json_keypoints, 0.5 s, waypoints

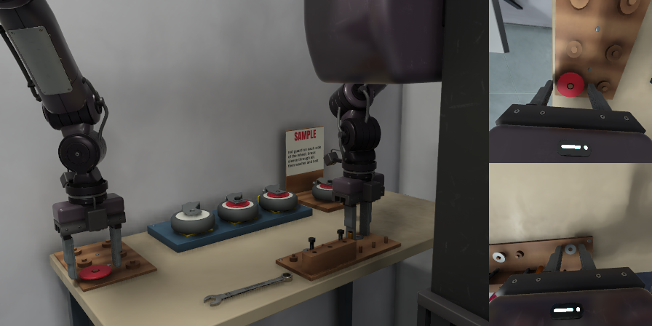R 276 -99 861, 0 0 -100, 17 -99 0, 32. L 359 423 869, 0 0 -100, 17 -99 0, 68. Base. Camera -447 506 1202, 88 -42 -20, -44 -90 -3
{"right": {"points": [276.1, -98.9, 981.3, 271.3, -73.0, 861.3, 280.2, -124.6, 861.2]}, "left": {"points": [359.5, 423.4, 988.8, 366.4, 380.0, 868.8, 351.5, 466.8, 868.8]}, "base": [0.0, 0.0, 0.000]}

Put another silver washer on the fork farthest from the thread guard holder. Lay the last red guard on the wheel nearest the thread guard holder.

{"right": {"points": [275.1, -98.7, 978.8, 271.9, -79.4, 858.9, 278.4, -117.2, 858.8]}, "left": {"points": [359.3, 423.9, 986.0, 365.5, 388.7, 866.1, 353.4, 458.6, 865.9]}, "base": [-0.1, 0.0, 0.000]}
